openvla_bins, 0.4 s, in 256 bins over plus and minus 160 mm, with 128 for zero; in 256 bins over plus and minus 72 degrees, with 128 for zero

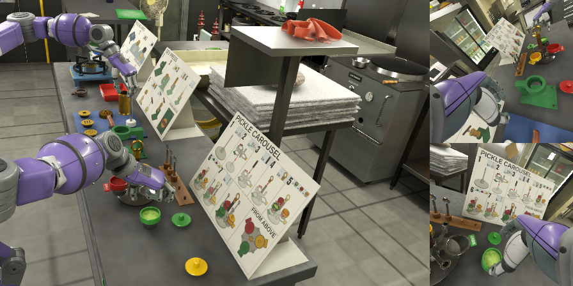R -177 149 1007, -9 75 66, 99 0 14, 73, tips 15 3 125, 24 91 126, 6 91 125, -10 40 66. L -341 -192 1375, -10 87 49, -91 -28 30, 33, tips 15 -23 124, 24 -70 125, 6 -70 125, -10 -40 66. Base. Camera 748, 11 -86 -49

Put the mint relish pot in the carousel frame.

126 140 135 128 128 128 194 128 128 128 128 128 128 128 128 128 128 128 128 128 128 128 128 128 128 87 128 128 128 128 128 128 128 128 128 128 128 128 128 128 128
